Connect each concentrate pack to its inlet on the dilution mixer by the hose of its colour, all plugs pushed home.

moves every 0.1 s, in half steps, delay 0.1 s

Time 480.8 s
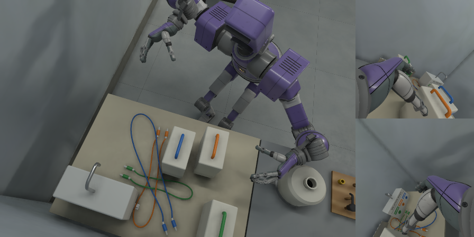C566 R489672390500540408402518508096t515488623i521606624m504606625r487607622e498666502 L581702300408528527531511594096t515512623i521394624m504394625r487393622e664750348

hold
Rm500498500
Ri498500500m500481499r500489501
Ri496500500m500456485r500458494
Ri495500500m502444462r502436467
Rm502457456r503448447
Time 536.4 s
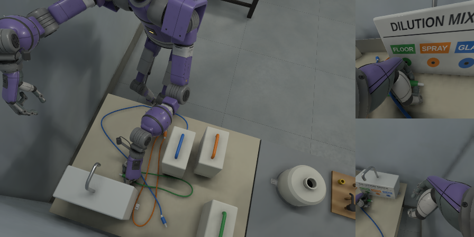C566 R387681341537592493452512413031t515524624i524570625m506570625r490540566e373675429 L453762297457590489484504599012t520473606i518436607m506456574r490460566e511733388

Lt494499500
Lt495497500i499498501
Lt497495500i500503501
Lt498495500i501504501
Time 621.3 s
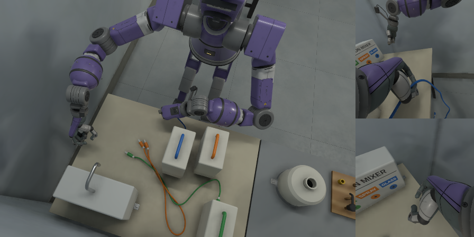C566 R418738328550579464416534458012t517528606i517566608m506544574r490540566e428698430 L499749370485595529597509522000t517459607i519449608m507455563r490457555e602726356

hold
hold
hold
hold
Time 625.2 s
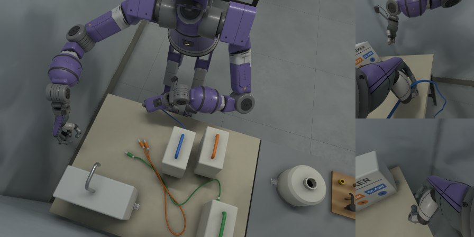C566 R400738330553579470421534450012t517528606i517566608m506544574r490540566e398698433 L477749380482595527594509532000t517459607i519449608m507455563r490457555e579725378

B495463516
B495464515
B495466514
B495470513
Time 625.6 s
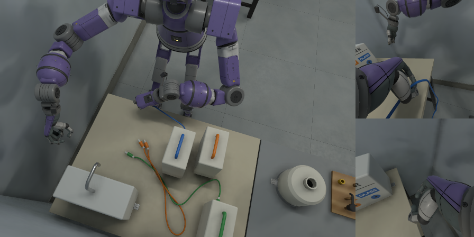C566 R392738330555579472423534446012t517528606i517566608m506544574r490540566e386698433 L466749384481595526593509536000t517459607i519449608m507455563r490457555e568725387

B496474512
B497478510
B497482508
B498486506
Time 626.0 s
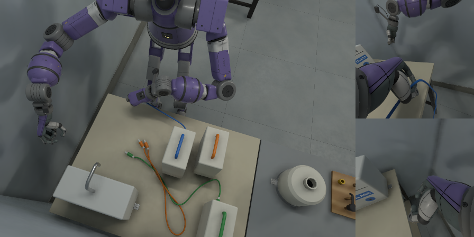C566 R386738330556579474425534444012t517528606i517566608m506544574r490540566e377698433 L458749386480595525592509539000t517459607i519449608m507455563r490457555e561726392

B498491504
hold
hold
hold
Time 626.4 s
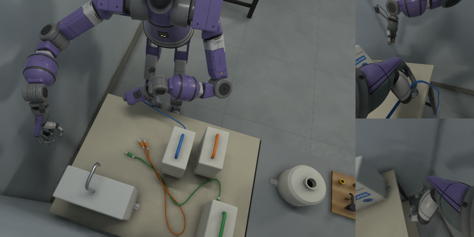C566 R384738330556579474426534443012t517528606i517566608m506544574r490540566e375698433 L456749387480595525591508540000t517459607i519449608m507455563r490457555e560725393

hold
hold
hold
hold
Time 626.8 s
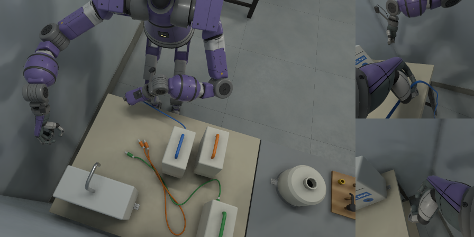C566 R384738330556579474426534443012t517528606i517566608m506544574r490540566e375698433 L456749387480595525591509540000t517459607i519449608m507455563r490457555e560725393

L500500500
hold
hold
hold
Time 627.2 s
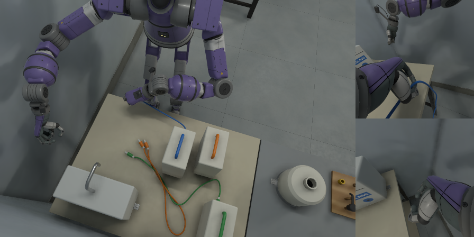C566 R384738330556579474426534443012t517528606i517566608m506544574r490540566e375698433 L456749387480595525591509540000t517459607i519449608m507455563r490457555e560725393

hold
hold
hold
hold
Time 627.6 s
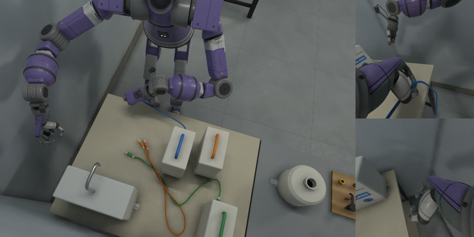C566 R384738330556579474426534443012t517528606i517566608m506544574r490540566e375698433 L456749387480595525591509540000t517459607i519449608m507455563r490457555e560725393

hold
hold
hold
hold
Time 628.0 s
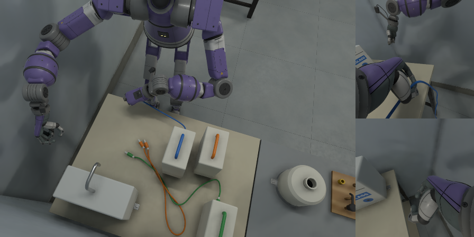C566 R384738330556579474426534443012t517528606i517566608m506544574r490540566e375698433 L456749387480595525591508540000t517459607i519449608m507455563r490457555e560725393

hold
hold
hold
hold
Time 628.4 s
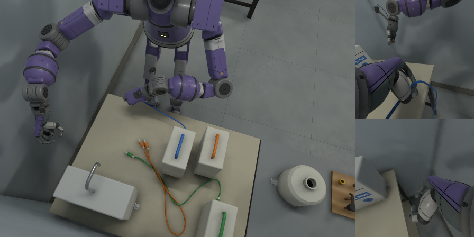C566 R384738330556579474426534443012t517528606i517566608m506544574r490540566e375698433 L456749387480595525591508540000t517459607i519449608m507455563r490457555e560725393

hold
hold
hold
hold
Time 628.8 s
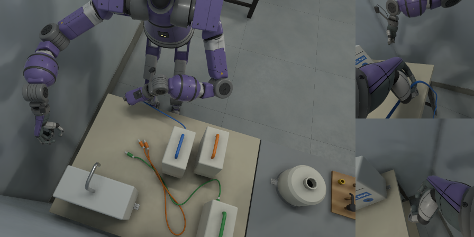C566 R384738330556579474426534443012t517528606i517566608m506544574r490540566e375698433 L456749387480595525591509540000t517459607i519449608m507455563r490457555e560725393

hold
hold
hold
hold
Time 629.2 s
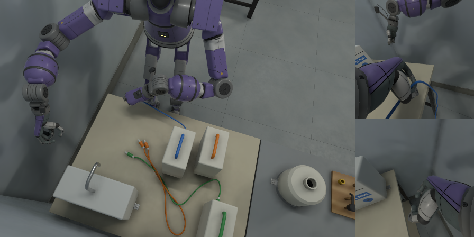C566 R384738330556579474426534443012t517528606i517566608m506544574r490540566e375698433 L456749387480595525591509540000t517459607i519449608m507455563r490457555e560725393

hold
hold
hold
hold
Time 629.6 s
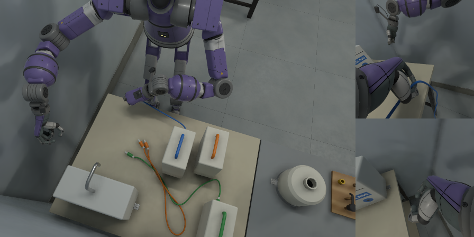C566 R384738330556579474426534443012t517528606i517566608m506544574r490540566e375698433 L456749387480595525591509540000t517459607i519449608m507455563r490457555e560725393

hold
hold
hold
hold
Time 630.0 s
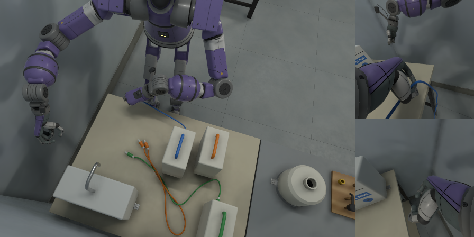C566 R384738330556579474426534443012t517528606i517566608m506544574r490540566e375698433 L456749387480595525591509540000t517459607i519449608m507455563r490457555e560725393

hold
hold
hold
hold
